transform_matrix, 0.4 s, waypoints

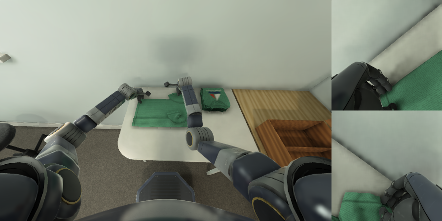R 700 -96 814, 3 0 -100, 100 -5 3, 8, tips 16 40 121, 21 62 123, 4 65 124, -13 64 122, -27 67 110. L 636 178 816, 5 0 -100, -100 5 -5, 24, tips 15 -28 123, 21 -66 125, 4 -69 125, -12 -65 122, -28 -67 109. Base. Head 0 54. Camera 107 1 1419, 59 0 -81, 0 -100 0
right matrix: 0.053 0.998 0.031 0.700 0.999 -0.053 -0.002 -0.096 0.000 0.031 -1.000 0.814; gripper: 0.008; thumb: 0.016 0.040 0.121; index: 0.021 0.062 0.123; middle: 0.004 0.065 0.124; ring: -0.013 0.064 0.122; little: -0.027 0.067 0.110
left matrix: -0.054 -0.997 0.048 0.636 -0.999 0.054 -0.002 0.178 -0.001 -0.048 -0.999 0.816; gripper: 0.024; thumb: 0.015 -0.028 0.123; index: 0.021 -0.066 0.125; middle: 0.004 -0.069 0.125; ring: -0.012 -0.065 0.122; little: -0.028 -0.067 0.109
base: 0.000 0.000 0.000
head: 0.000 0.943

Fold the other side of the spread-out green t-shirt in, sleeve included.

right matrix: 0.054 0.997 0.054 0.696 0.999 -0.054 -0.003 -0.096 0.000 0.054 -0.999 0.813; gripper: 0.001; thumb: 0.017 0.044 0.120; index: 0.021 0.056 0.123; middle: 0.004 0.060 0.124; ring: -0.013 0.059 0.122; little: -0.027 0.061 0.110
left matrix: -0.054 -0.996 0.071 0.631 -0.999 0.054 -0.003 0.179 -0.001 -0.071 -0.997 0.814; gripper: 0.003; thumb: 0.017 -0.043 0.120; index: 0.021 -0.058 0.123; middle: 0.004 -0.064 0.123; ring: -0.012 -0.062 0.122; little: -0.027 -0.064 0.109
head: -0.002 0.943
